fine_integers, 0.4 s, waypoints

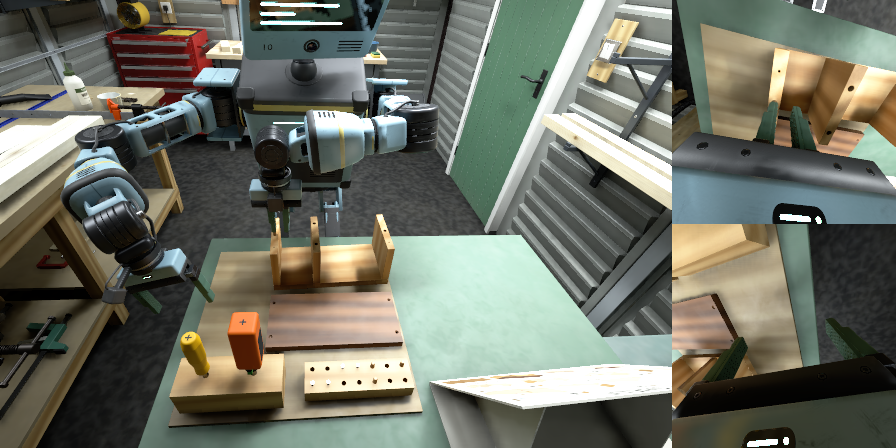R 610 -254 907, 0 27 -96, 1 -96 -27, 110. L 437 -60 965, 0 1 -100, 1 100 1, 19. Base. Camera 1045 13 1461, -78 8 -63, 7 100 4
61018,-25388,90682,-28711,-72,-11,11000,43712,-6029,96478,-113,-31394,-131,1920,0,0,0

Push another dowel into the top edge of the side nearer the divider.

61021,-25386,90656,-28711,-72,-6,11000,43728,-6057,94501,34,-31417,-67,1920,-8,5,0
